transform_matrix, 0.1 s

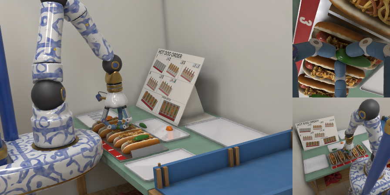R 333 97 54, 0 0 -100, 100 -8 0, 19, tips 0 -18 131, 15 8 132, -16 7 132. Base. Camera -301 -1544 609, 41 88 -24, 89 -44 -9
matrix: 0.080 0.997 -0.004 0.333 0.997 -0.080 0.001 0.097 0.000 -0.004 -1.000 0.054; gripper: 0.019; thumb: 0.000 -0.018 0.131; index: 0.015 0.008 0.132; middle: -0.016 0.007 0.132
base: 0.000 0.000 0.000

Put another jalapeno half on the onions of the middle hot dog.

matrix: 0.086 0.996 -0.002 0.333 0.996 -0.086 0.001 0.097 0.001 -0.003 -1.000 0.048; gripper: 0.016; thumb: 0.000 -0.017 0.131; index: 0.013 0.007 0.131; middle: -0.013 0.007 0.131
